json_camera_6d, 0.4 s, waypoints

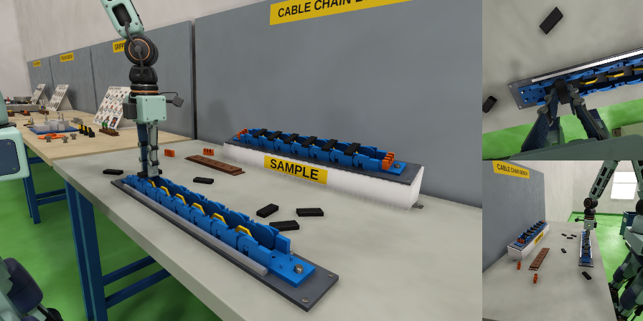R -237 17 703, -3 96 27, 71 21 -67, 22. Base. Camera 282, 2 -96 -26
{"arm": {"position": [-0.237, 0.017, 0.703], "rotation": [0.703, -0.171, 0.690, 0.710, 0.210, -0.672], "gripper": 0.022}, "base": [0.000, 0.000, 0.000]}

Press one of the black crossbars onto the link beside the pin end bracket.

{"arm": {"position": [-0.235, 0.027, 0.703], "rotation": [0.703, -0.173, 0.690, 0.711, 0.201, -0.674], "gripper": 0.000}, "base": [0.000, 0.000, 0.000]}
